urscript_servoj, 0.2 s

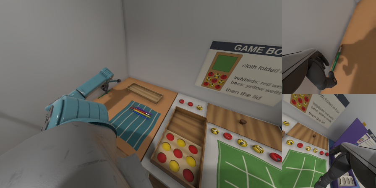R joints 76 18 -44 103 34 -110 50, 571 -101 207, 0 0 -100, 100 0 0, 96, tips 15 -12 123, 21 106 124, 4 106 125. L joints -30 52 57 94 24 -93 58, 189 747 42, -21 -2 -98, 8 -100 0, 12, tips 18 -28 107, 17 -66 108, 6 -44 74. Torso joints 239. Base. Head 60 38. Camera 140 74 505, 39 68 -62, 86 -50 0
servoj([1.3236, 0.3078, -0.7745, 1.8039, 0.5891, -1.9148, 0.8713]) # right
rq_move(0) # right
set_thumb([0.015, -0.012, 0.123]) # right
set_index([0.021, 0.106, 0.124]) # right
set_middle([0.004, 0.106, 0.125]) # right
servoj([-0.5200, 0.9100, 0.9885, 1.6376, 0.4198, -1.6255, 1.0092]) # left
rq_move(222) # left
set_thumb([0.018, -0.028, 0.107]) # left
set_index([0.017, -0.066, 0.108]) # left
set_middle([0.006, -0.044, 0.074]) # left
set_torso([0.239])
set_base([0.000, 0.000, 0.0000])
set_head([1.0440, 0.6696])

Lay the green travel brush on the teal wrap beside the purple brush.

servoj([-0.5115, 0.9045, 0.9653, 1.6283, 0.4122, -1.6090, 1.0193]) # left
rq_move(186) # left
set_thumb([0.016, -0.018, 0.108]) # left
set_index([0.016, -0.077, 0.108]) # left
set_middle([0.006, -0.044, 0.073]) # left
set_head([1.0421, 0.6698])
